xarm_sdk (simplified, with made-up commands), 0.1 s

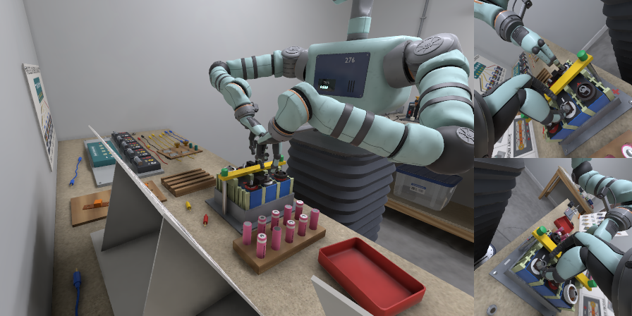R 364 -53 141, 0 0 -100, 0 100 0, 14, tips 13 21 104, 13 58 105, 5 37 62. L 417 52 141, 0 0 -100, 0 100 0, 14, tips 13 -20 104, 13 -58 105, 5 -36 62. Base. Camera 822 482 378, -54 -77 -34, -82 57 2
right.set_servo_cartesian([364.4, -53.4, 141.5, -179.9, -0.2, -179.9])
right.set_gripper_position(152)
right.move_thumb(13.3, 20.5, 104.1)
right.move_index(12.9, 58.4, 105.2)
right.move_middle(5.2, 36.7, 62.1)
left.set_servo_cartesian([417.2, 51.5, 141.4, 179.9, -0.1, -179.9])
left.set_gripper_position(151)
left.move_thumb(12.9, -20.3, 104.0)
left.move_index(12.7, -58.1, 105.2)
left.move_middle(5.1, -36.5, 61.9)
base.move(0.0, 0.0, 0.0)

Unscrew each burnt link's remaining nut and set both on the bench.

right.set_servo_cartesian([364.5, -53.2, 141.3, -179.9, -0.2, -179.9])
right.set_gripper_position(151)
right.move_thumb(13.1, 20.4, 104.1)
right.move_index(13.4, 58.0, 105.2)
right.move_middle(5.1, 36.0, 61.8)
left.set_servo_cartesian([417.4, 51.7, 141.2, 179.9, 0.0, -179.9])
left.move_thumb(13.0, -20.1, 104.0)
left.move_index(12.5, -58.0, 105.1)
left.move_middle(5.1, -36.6, 62.2)
base.move(0.0, -0.1, 0.0)
